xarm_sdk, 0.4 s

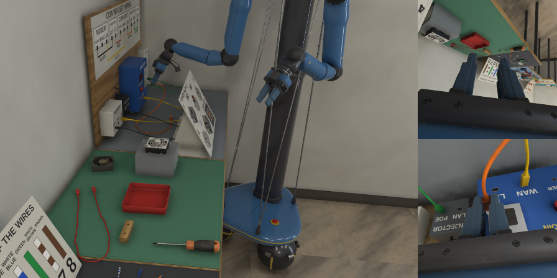R 214 -632 146, 20 -35 -91, 87 50 0, 13. L 426 121 298, 68 -18 -71, 26 96 0, 34. Base. Camera 1679 657 805, -76 -47 -46, -55 83 6
right.set_servo_cartesian([214.0, -632.0, 146.3, -179.9, 24.0, 120.0])
right.set_gripper_position(115)
left.set_servo_cartesian([425.8, 121.3, 298.2, 179.8, 44.8, 164.6])
left.set_gripper_position(304)
base.move(0.0, 0.0, 0.0)

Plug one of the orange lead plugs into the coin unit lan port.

right.set_servo_cartesian([222.9, -627.8, 106.5, -180.0, 24.0, 120.0])
right.set_gripper_position(0)
base.move(-0.1, 0.2, 0.0)
